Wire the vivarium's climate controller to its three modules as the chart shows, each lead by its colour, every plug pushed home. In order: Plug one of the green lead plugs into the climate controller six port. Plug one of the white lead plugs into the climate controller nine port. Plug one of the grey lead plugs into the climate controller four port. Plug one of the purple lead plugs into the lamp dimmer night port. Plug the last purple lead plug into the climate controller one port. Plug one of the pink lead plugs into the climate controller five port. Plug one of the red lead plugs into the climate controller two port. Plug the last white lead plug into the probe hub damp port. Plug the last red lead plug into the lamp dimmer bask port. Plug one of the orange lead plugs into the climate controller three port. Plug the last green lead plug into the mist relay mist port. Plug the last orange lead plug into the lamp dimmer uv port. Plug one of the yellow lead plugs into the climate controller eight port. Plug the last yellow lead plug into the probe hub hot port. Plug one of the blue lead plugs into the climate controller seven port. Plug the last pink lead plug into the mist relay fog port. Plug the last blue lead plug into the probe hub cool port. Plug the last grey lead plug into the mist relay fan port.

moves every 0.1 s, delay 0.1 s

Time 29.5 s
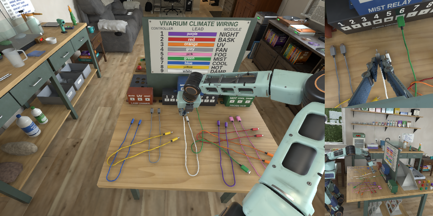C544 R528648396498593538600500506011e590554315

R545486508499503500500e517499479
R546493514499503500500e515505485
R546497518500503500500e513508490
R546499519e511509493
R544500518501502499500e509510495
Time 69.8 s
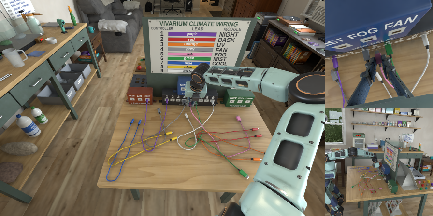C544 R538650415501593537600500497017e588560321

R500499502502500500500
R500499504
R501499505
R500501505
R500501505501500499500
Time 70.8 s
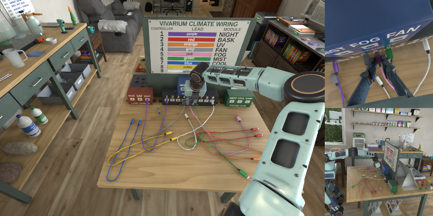C544 R538650419501592538600500497017e586560323

R500499511
R500500510502500501500
R500499508
R500499507
R500499505
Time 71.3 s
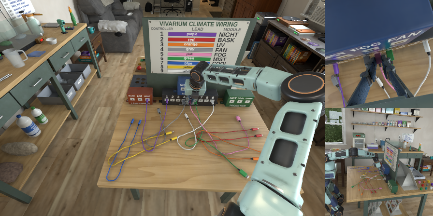C544 R539650420501593538600500497017e585561324

R500499502
R500499500
R500499498
Re503502499
hold
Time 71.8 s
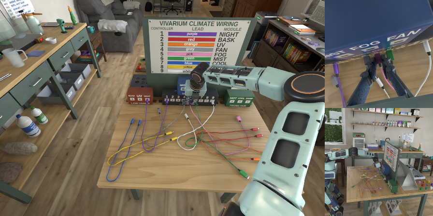C544 R539650419501592540600500497017e586560322

hold
hold
R500499499
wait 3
R500499499500500500510
R500499499500500500505
hold
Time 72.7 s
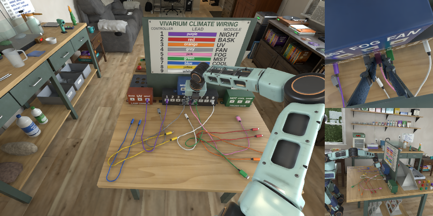C544 R539650419501592540600500497018e587561322

hold
R500498499
R500487493
R503477486500502500500
R517477479500507500503
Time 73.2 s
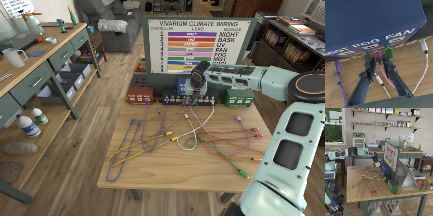C544 R539646417501592540600500497022e587559321

R531484474499512500500e514481475
R538493473499516500500e515485475
R538499475499518500500e512487478
R537502477499519500500e508488482
R535502480499519500500e505489485
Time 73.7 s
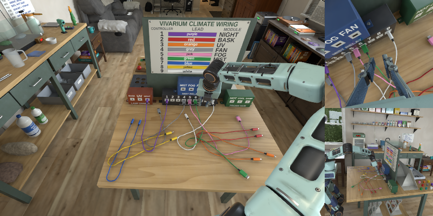C544 R556641404511592538596500471025e593549308

R533502481499519500500e503490488
R531502482499519500500e502492490
R531502482499519500500e502493490
R529501482499519500500e501494491
R530501482499519500500e501495492
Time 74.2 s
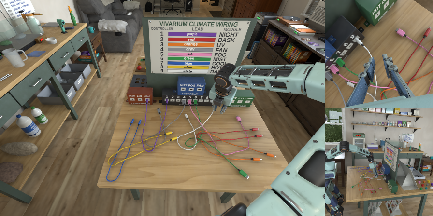C544 R573642394523592531579501439025e596544301

R530502483499519500500e502495493
R531502483499519500500e502496493
R530501483499519500500e502497493
R532501482499519499500e503498492
R534501481500519500500e504498491
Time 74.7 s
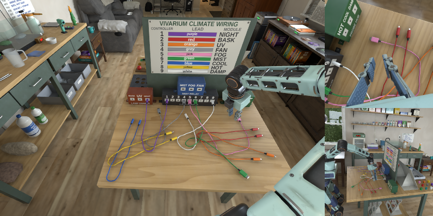C544 R590642384532593520553500415025e597541296

R536502480500519500500e505499490
R537502479499518500500e506500490
R535502480499516500500e506500489
R533502481500513500500e506500489
R529501484500510500500e506500489
